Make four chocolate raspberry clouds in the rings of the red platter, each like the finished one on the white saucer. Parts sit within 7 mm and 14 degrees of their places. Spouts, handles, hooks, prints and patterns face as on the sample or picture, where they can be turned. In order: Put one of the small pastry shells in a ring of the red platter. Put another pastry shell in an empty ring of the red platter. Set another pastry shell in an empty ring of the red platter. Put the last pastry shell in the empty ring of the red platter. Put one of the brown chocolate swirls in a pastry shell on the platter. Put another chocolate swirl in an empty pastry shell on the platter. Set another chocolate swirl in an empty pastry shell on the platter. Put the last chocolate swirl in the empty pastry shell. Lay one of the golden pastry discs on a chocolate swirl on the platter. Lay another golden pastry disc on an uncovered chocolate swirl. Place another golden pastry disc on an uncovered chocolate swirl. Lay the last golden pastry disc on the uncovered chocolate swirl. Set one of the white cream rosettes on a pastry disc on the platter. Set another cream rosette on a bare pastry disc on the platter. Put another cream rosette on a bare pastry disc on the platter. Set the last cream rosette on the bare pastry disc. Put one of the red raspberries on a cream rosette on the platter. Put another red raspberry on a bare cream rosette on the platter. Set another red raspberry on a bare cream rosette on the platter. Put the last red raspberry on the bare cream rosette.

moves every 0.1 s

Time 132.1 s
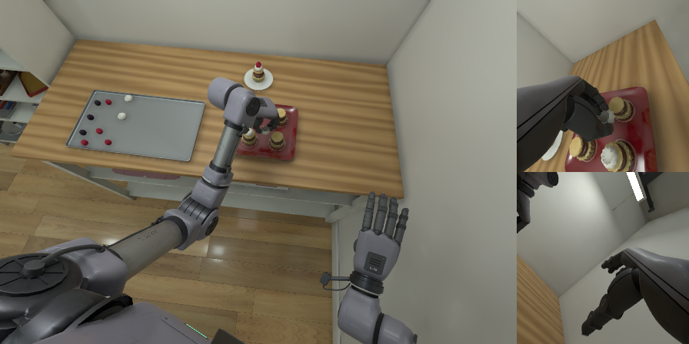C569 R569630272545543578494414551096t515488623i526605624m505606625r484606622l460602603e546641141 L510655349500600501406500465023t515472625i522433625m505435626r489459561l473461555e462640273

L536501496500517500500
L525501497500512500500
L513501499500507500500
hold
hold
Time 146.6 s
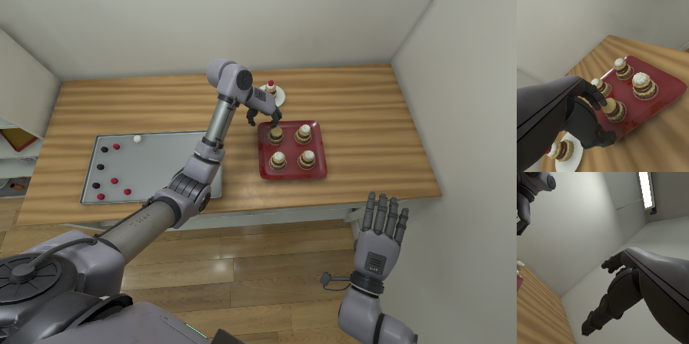C569 R569630272544544578494414551096t515488623i526605624m505606625r484606622l460602603e547641141 L502656355500600501400500503050t515485624i523421625m505420626r489460566l473462559e457633287

L440501499
L441500500500502500500
L442500499
L441501499499502500500
L441501499499502500500
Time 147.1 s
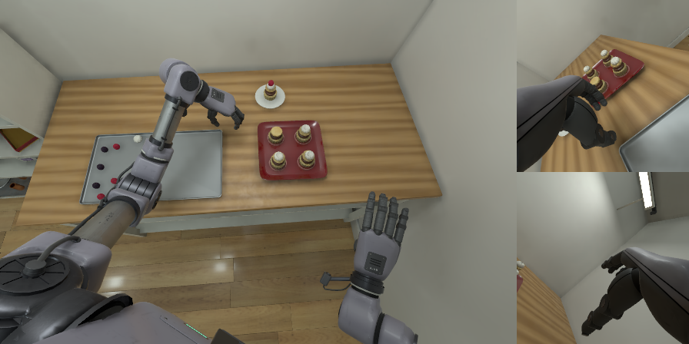C569 R569630272544544578494414551096t515488623i526605624m505606625r484606622l460602603e547641141 L471656354500600500400500507050t515485624i523421625m505420626r489460566l473462559e424634288

L441500500
L441500499500501500500
L441501499500502500500
L441501499500502500500
L442500500500502500500
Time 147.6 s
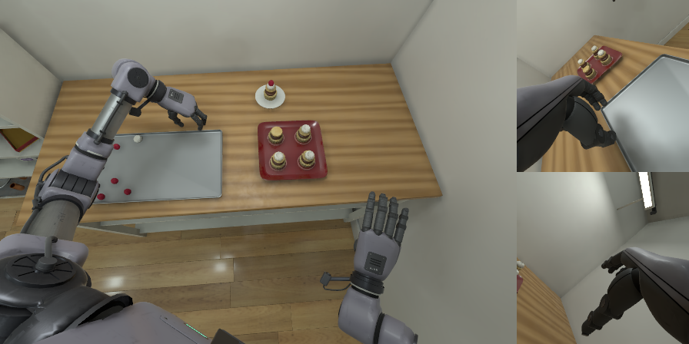C569 R569630272544544578494414551096t515488623i526605624m505606625r484606622l460602603e547641141 L441656354500600501400500510050t515486624i523421625m505420626r489460566l473462559e392620285

L441500499
L441500499499502500500
L441501499
L442501499500501500500
L442504499500502500500
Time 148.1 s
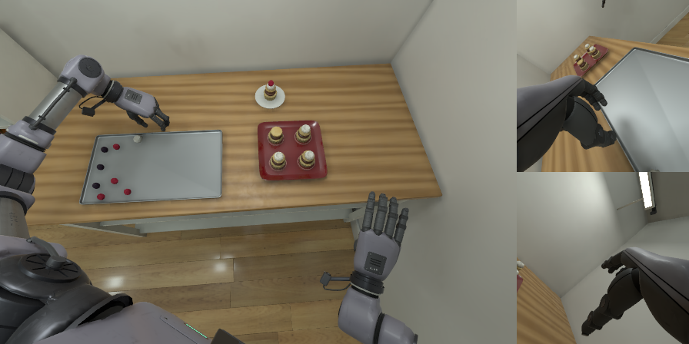C569 R569630272544544578494414551096t515488623i526605624m505606625r484606622l460602603e547641141 L410656354500600500401500512050t515486624i523421625m505420626r489460566l473462559e373600282

L443507499
L448515499500502500500
L456522499
L472526499500501501500
L488524499
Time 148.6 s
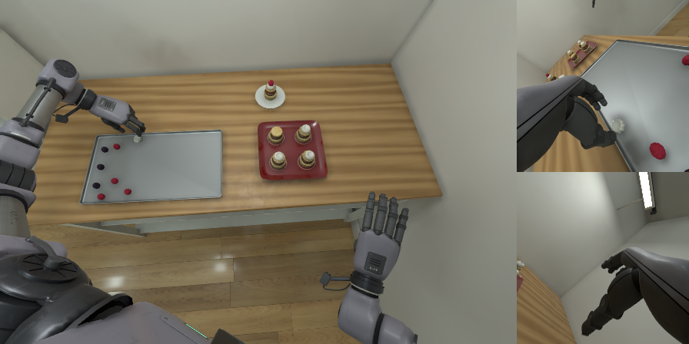C569 R569630272545544578494414551096t515488623i526605624m505606625r484606622l460602603e547641141 L388666354501600501401501515050t515486624i523421625m505420626r489460566l473462559e373600283

L497516500500501501500
hold
hold
hold
L502507501t500498500i500501500m500502499
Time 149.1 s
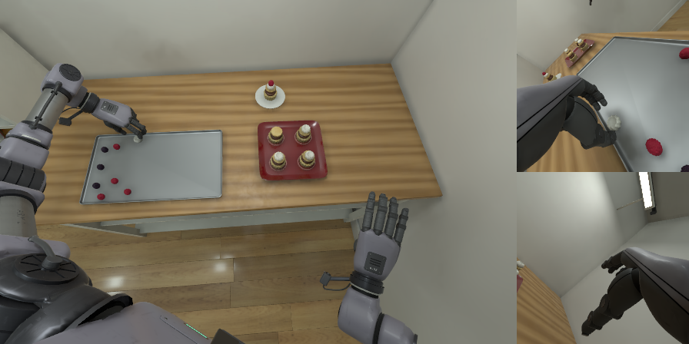C569 R569630272545544578494414551096t515488623i526605624m505606625r484606622l460602603e547641141 L387669354500600501401500516050t515486624i523421625m505420626r489460566l473462559e376603284

L502514502499500501500t500495500i500505500m500505499
L502518501m500505500
L501516501t500496500i500504500m500504500
L500511500t500496500i500504500m500504500
L500506500i500504500m500505500
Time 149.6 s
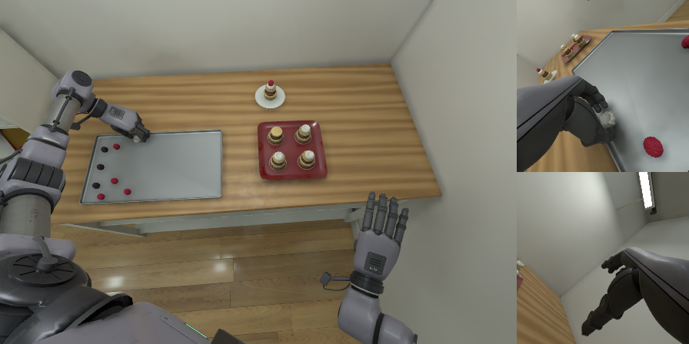C569 R569630272545544578494414551096t515488623i526605624m505606625r484606622l460602603e546641141 L388676354500600500401500516037t515479624i523428625m505427625r489460566l473462559e381608286

Lt500497500i500504500
L500501501t500497500i500504500m500504500
Lt500497500i500504500m500505500
Lt500496500i500504500
Lt500496500i500504500m500504500
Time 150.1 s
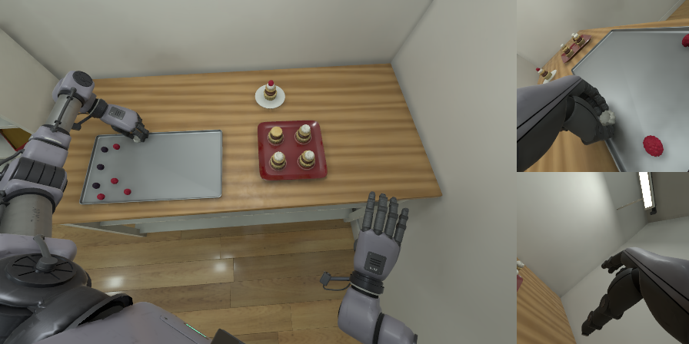C569 R569630272545544578494414551096t515488623i526605624m505606625r484606622l460602603e547641141 L388676354500600500401500516026t515475624i522433625m505434625r489460566l473462559e382608286

Lt500496500i500504500m500505500
Lt500501500i500499500
Lm500505500
L500499499t501496499i500502499m500500499
L500491499t501493499i500504500r500500498l500500498
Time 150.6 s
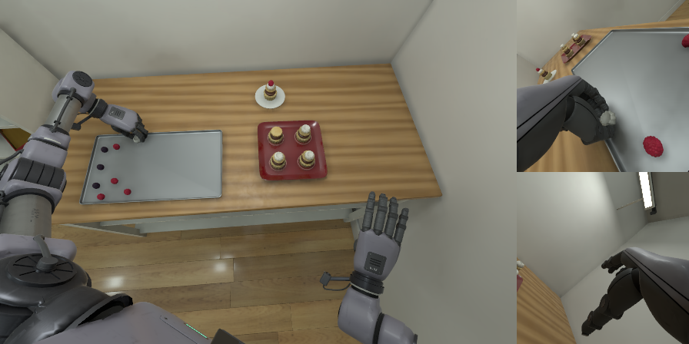C569 R569630272545544578494414551096t515488623i526605624m505606625r484606622l460602603e546641141 L388676354500600500401500516024t515475624i522434625m505438625r489460566l473462559e381608286

L503482500r500500497
L511470501m500501500l500500497
L523463501t500496500m500502500r500500497
L537466500i500504499r500499498l500499498
L548474500500499499500t500496499r500499498
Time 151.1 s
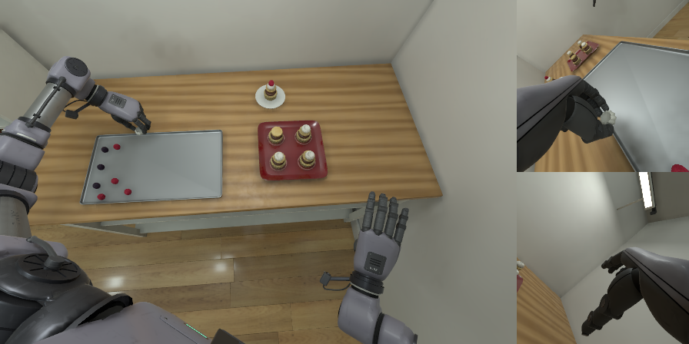C569 R569630272545544578494414551096t515488623i526605624m505606625r484606622l460602603e547641141 L399661354499600500401499516023t515474625i522434626m505437625r489459561l473462555e374600283

L555483500
L557489500
L558495500
L558497501
L559499501
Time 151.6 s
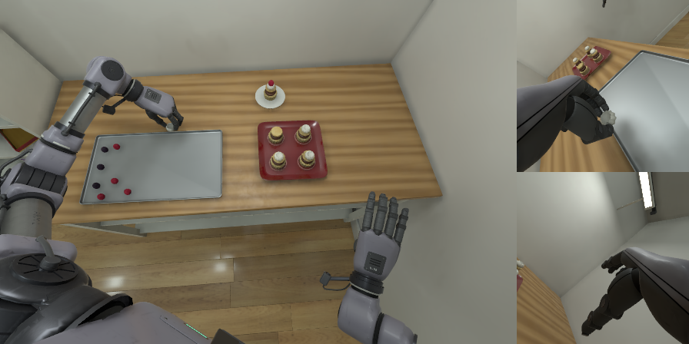C569 R569630272545543578494414551096t515488623i526605624m505606625r484606622l460602603e546641141 L429656354499600500401500515023t515474624i522435626m505437625r488459561l473462555e381610284

L558500501
L558500500
L557500500
L558500500
L559500501
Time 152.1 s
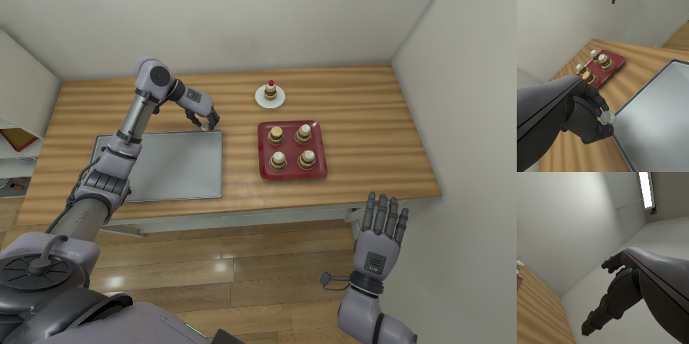C569 R569630272545543578494414551096t515488623i526605624m505606625r484606622l460602603e546641141 L460656354500600500401500515023t515474624i522435626m505437625r488459561l473462555e406628288

L559500501500499500500
L558500501
L558500500
L558499500
L557500500
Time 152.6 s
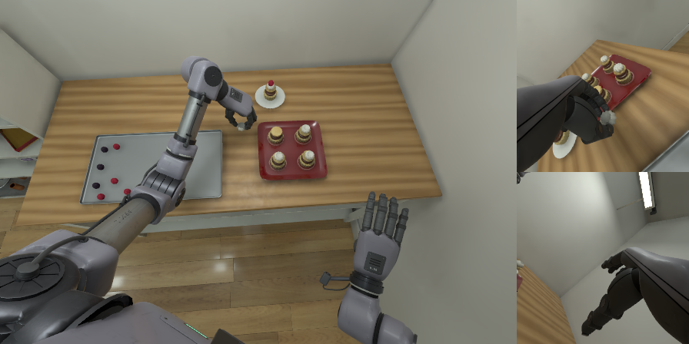C569 R569630272545543578494414551096t515488623i526605624m505606625r484606622l460602603e546641141 L490656354500600499401500514023t515474624i522435626m505437625r488459561l473462555e440634289

L557500500
L556500500
L551499501
L541499501
L529500500
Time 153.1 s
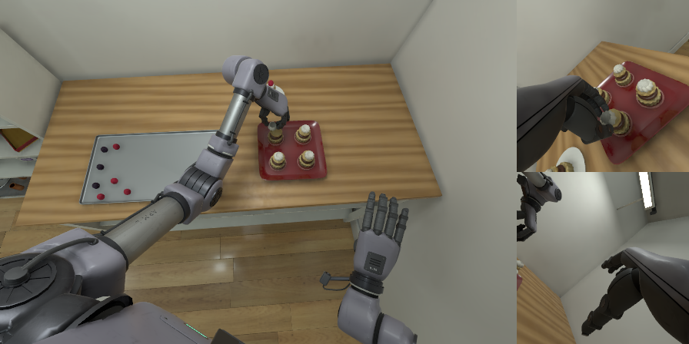C569 R569630272545543578494414551096t515488623i526605624m505606625r484606622l460602603e546641141 L516656354500600499401500514023t515474624i522435626m505437625r488459561l473462555e465628289

L514501500
L505500500
hold
hold
hold
hold
